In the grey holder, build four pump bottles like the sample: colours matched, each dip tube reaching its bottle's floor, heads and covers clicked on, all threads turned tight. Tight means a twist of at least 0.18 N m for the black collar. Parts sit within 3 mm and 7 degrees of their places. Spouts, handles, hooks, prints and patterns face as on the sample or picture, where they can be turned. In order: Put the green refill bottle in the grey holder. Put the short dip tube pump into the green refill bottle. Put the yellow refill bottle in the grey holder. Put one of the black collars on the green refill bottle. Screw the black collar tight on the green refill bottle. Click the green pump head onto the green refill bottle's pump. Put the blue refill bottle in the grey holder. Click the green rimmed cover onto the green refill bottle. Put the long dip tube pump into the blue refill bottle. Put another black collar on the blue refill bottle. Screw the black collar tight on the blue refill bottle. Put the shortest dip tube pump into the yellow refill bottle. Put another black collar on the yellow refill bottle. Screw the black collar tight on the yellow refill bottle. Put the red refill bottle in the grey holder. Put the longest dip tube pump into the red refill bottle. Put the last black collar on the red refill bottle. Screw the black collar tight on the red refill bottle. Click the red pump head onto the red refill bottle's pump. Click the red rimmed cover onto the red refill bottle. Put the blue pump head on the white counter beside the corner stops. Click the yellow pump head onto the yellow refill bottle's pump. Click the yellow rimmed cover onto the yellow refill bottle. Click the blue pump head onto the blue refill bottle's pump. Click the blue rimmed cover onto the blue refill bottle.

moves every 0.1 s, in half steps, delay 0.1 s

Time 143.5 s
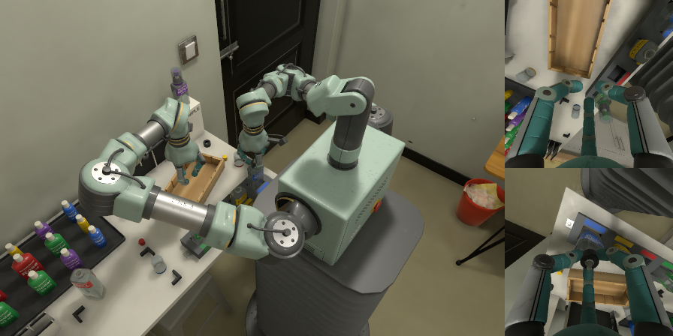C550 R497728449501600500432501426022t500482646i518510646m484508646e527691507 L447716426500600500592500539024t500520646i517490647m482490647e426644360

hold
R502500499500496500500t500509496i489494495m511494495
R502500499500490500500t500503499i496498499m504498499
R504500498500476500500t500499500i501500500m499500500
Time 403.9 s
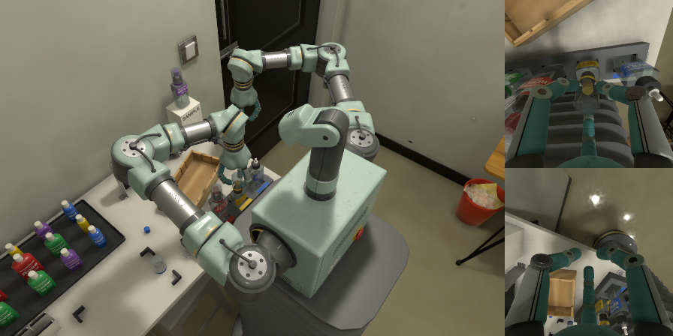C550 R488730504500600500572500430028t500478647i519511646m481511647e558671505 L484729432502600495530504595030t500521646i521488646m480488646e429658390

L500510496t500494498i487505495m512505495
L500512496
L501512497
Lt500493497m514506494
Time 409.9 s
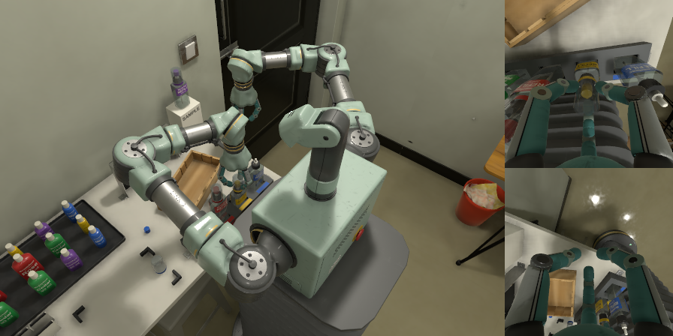C550 R488730504500600500572500430028t500478647i519511646m481511647e558671505 L484731432503600495530504595030t500520645i520486646m479487646e429660391

Lt500492497i483508493m520508491
hold
Lt500496499i487505495m515506494
Lm514505494
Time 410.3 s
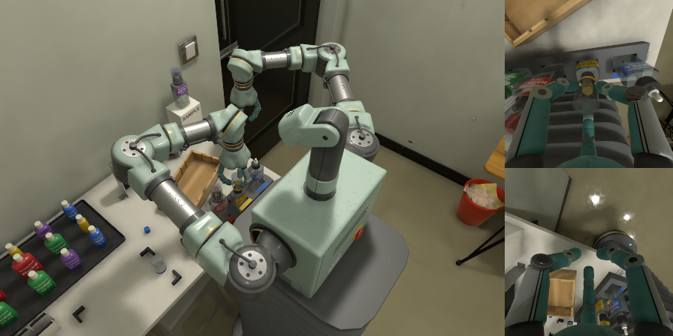C550 R488730504500600500572500430028t500478647i519511646m481511647e558671505 L484729432503600495530504595030t500520646i521487646m480487646e429658390

Lm515506494
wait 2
L501498497
L501500497498500501500
L503502497
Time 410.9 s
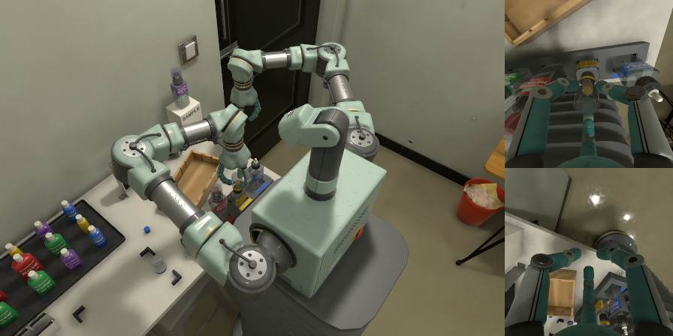C550 R488730504500600500572500430028t500478647i519511646m481511647e558671505 L484729432503600495530504595030t500521646i521487646m480487646e429658390

L503504497
L501508497
L500510496
L498512496
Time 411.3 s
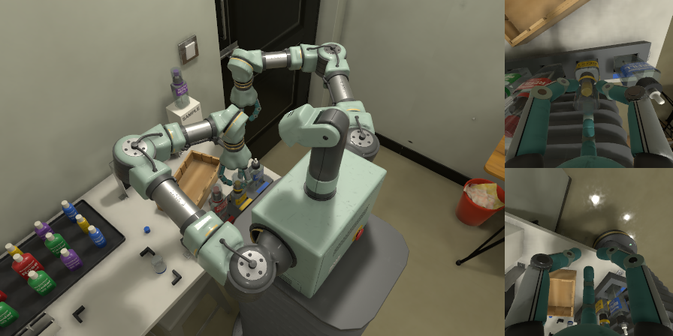C550 R488730504500600500572500430028t500478647i519511646m481511647e558671505 L484730432503600494530505595030t500521646i521487646m480487646e430659391

L500512496
Lt500494497i485505494m516507493
Lt500492497i484505494m518508492
Lt500491496i483506493m520508490
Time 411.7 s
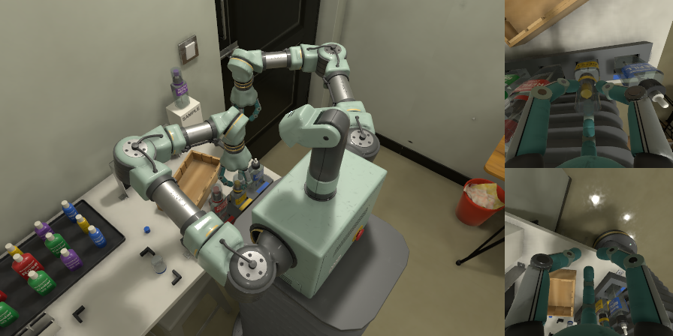C550 R488730503500600500572500430028t500478647i519511646m481511647e558671505 L484732432503600494530505595030t500521646i520487645m479488646e430660391

Li484506494m520507491
hold
L498502496
L498492496
L498480496
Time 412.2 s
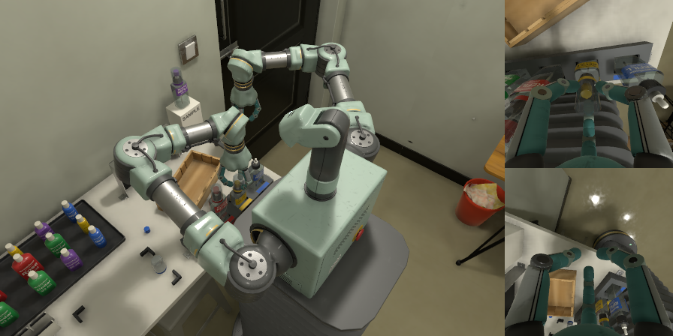C550 R488730504500600500572500430028t500478647i519511646m481511647e558671505 L484732432503600494530505595030t500520646i520487645m479487646e430660391

L500480496
Li483506493m520508490
hold
L501496497
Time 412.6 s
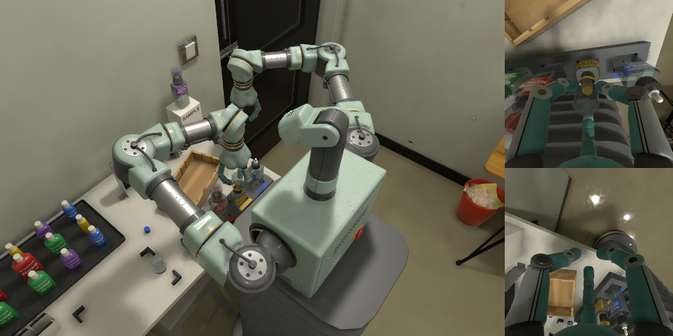C550 R488730504500600500572500430028t500478647i519511646m481511647e558671505 L484729432503600494530505595030t500520645i521487646m480487646e430658391

Lt500496499i487504495m514505494
hold
Lm514506494
Lm515506493
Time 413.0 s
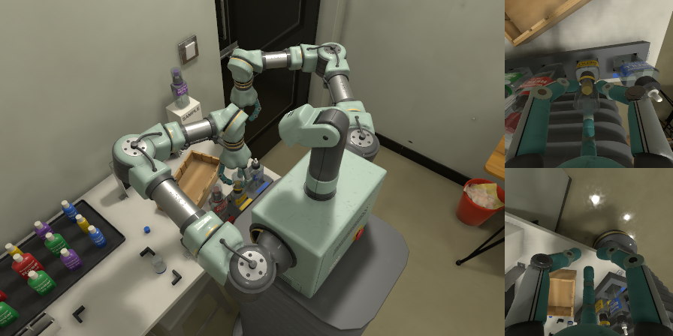C550 R488730504500600500572500430028t500478647i519511646m481511647e558671505 L484729432503600494530505595030t500521646i521487646m479487646e430658391

hold
hold
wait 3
L500498496501500497500
L500500494
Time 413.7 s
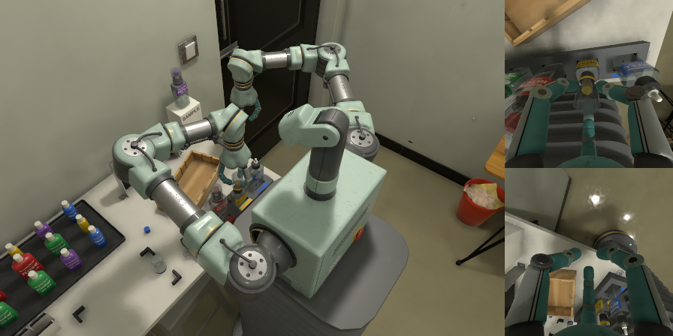C550 R488730504500600500572500430028t500478647i519511646m481511647e558671505 L484729432503600494530505595030t500521646i521487646m480488646e430658391

L500504494
L500506496502500499500
L501508497
L501510497
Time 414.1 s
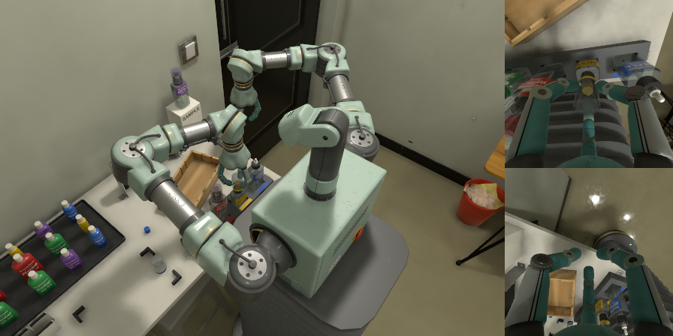C550 R488730504500600500572500430028t500478647i519511646m481511647e558671505 L484730432504600494530504595030t500521646i521487646m480488646e429659390

L500512496
L500512496
L500510496t500494497m516506493
Lt500493497i485505494m518507492
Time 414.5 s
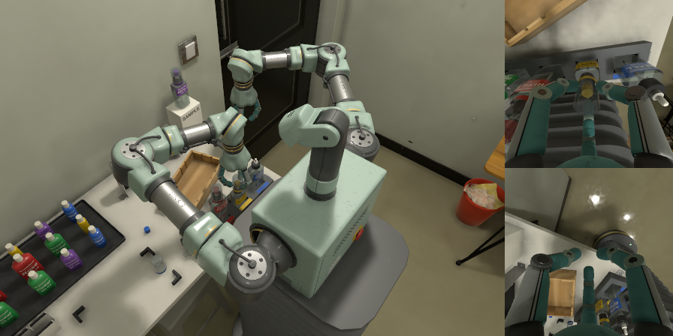C550 R488730504500600500572500430028t500478647i519511646m481511647e558671505 L484731432504600495530504595030t500520646i520487646m479487646e429660390

Lt500492497i484506494m519508491
Lt500491497
hold
L500504496t500492497
L500492496
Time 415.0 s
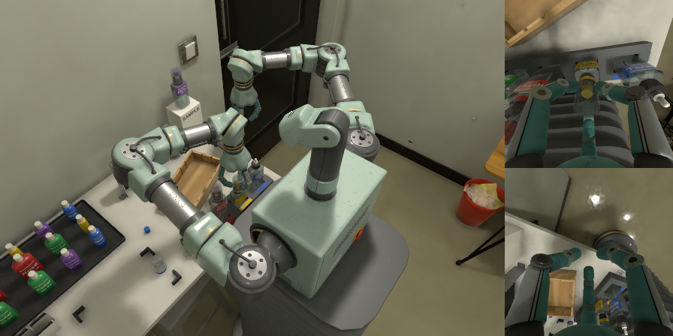C550 R488730504500600500572500430028t500478647i519511646m481511647e558671505 L484732432504600495530503595030t500520645i520487645m479487646e429660390

L500480496
L501480497
Li483507493m520508491
Lt500496499i488505496m515505494
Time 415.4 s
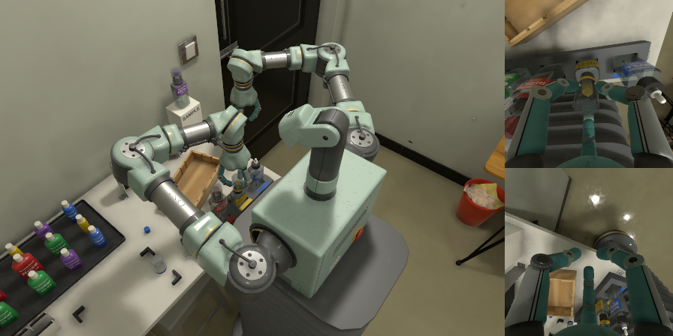C550 R488730504500600500572500430028t500478647i519511646m481511647e558671505 L484730432504600495530504595030t500520646i520486646m479487646e429659390

L500496496
Li487505495m516506493
Li487504495
hold
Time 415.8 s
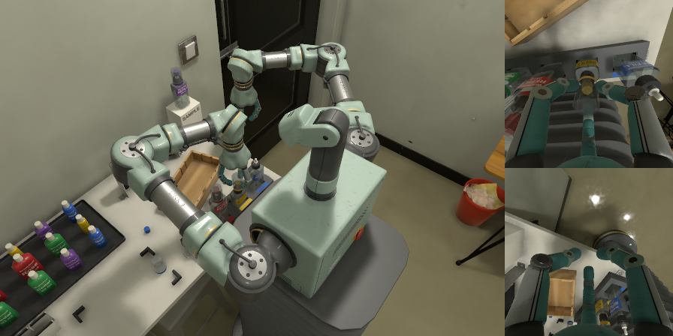C550 R488730504500600500572500430028t500478647i519511646m481511647e558671505 L484729432504600495530504595030t500521646i521487646m480487646e429659390

hold
L501498497498500501500
L501500497497500503500
L501504497
L501506497
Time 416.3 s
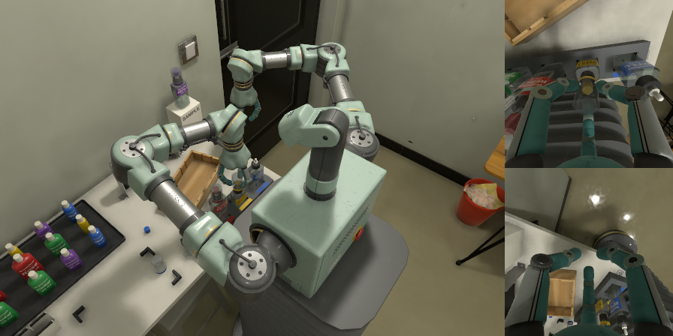C550 R488730504500600500572500430028t500478647i519511646m481511647e558671505 L484729432504600494530504595030t500521646i521487646m480487646e429659390

L501508497498500501500
L499510498t500495498i486504495m515506494
L500512496
L500512496
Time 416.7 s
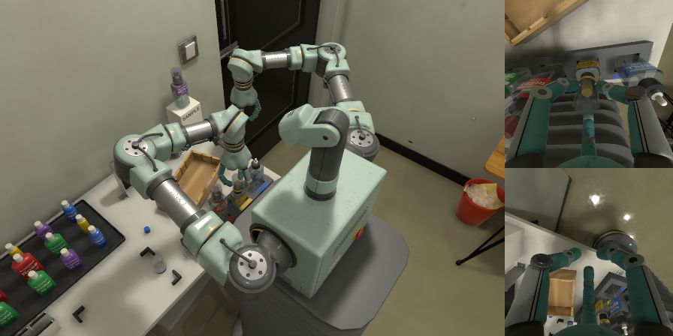C550 R488730504500600500572500430028t500478647i519511646m481511647e558671505 L484731432503600492530506595030t500521646i521487646m480487646e430659391

L500510496t500494498i485505494m516507493
Lt500493497i484506493m518508491
Lt500492497i483506493m520508491
hold
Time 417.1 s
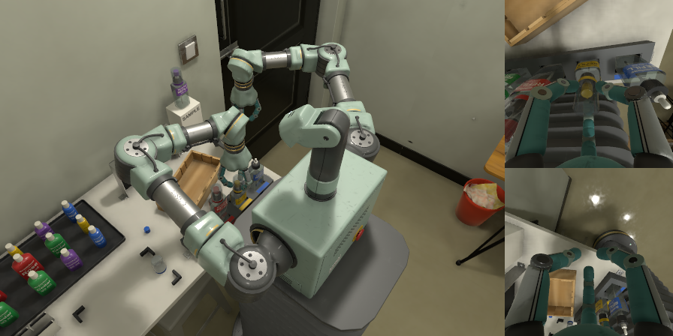C550 R488730503500600500572500430028t500478647i519511646m481511647e558671505 L484732432502600493530506595030t500520646i520487646m479487646e430660391

Lt500492497
hold
L500502496
L500492496
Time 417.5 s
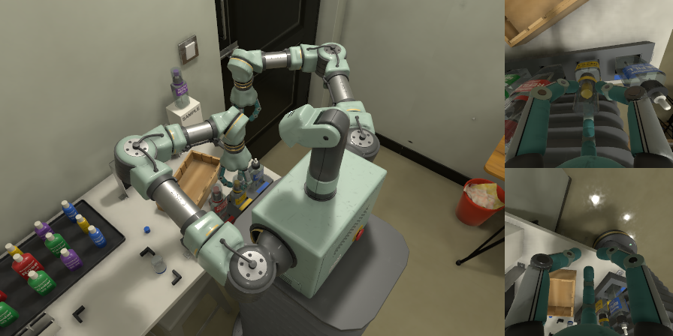C550 R488730504500600500572500430028t500478647i519511646m481511647e558671505 L484732432502600493530506595030t500519645i520486645m478487646e430660391

L500480496
L500480496
L501484497
hold
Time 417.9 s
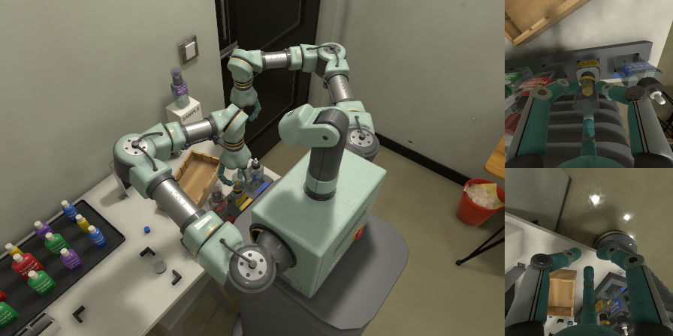C550 R488730504500600500572500430028t500478647i519511646m481511647e558671505 L484730432503600493530506595030t500520646i520486646m479487646e430658391

hold
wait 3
L499500498
hold
L499504498
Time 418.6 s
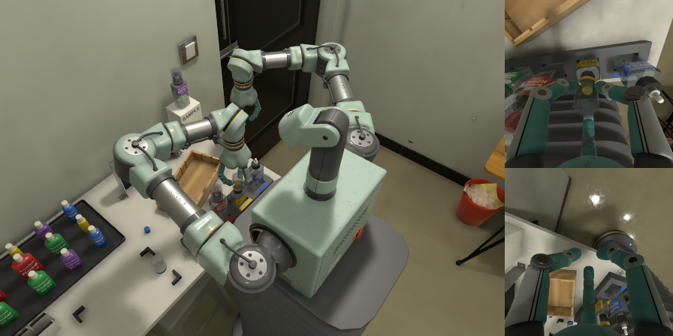C550 R488730504500600500572500430028t500478647i519511646m481511647e558671505 L484729432503600492530506595030t500520646i520486646m479487646e430658391

L501506497
L501510497
L501510497
L499510498
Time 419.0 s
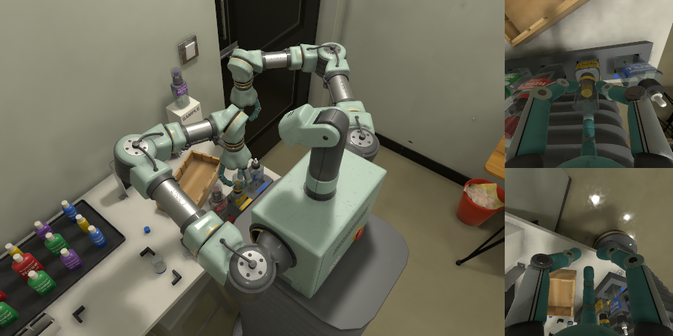C550 R488730504500600500572500430028t500478647i519511646m481511647e558671505 L484731432503600492530506595030t500520646i520486646m479487646e430659391

L499510498t499493497i483508493m521507490
hold
L500502496
hold
